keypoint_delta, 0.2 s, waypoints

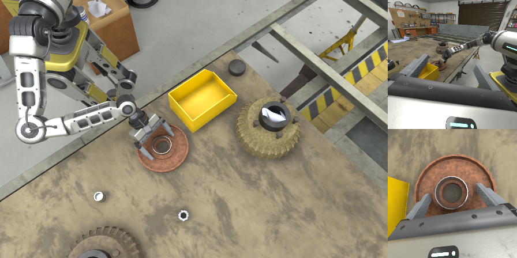R -116 942 373, 48 80 -35, -61 2 -79, 110. L -74 605 887, -36 7 -93, -91 18 36, 110. Camera 969, 1 91 42, 100 -1 0

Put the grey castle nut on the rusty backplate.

R499493500 L500500500
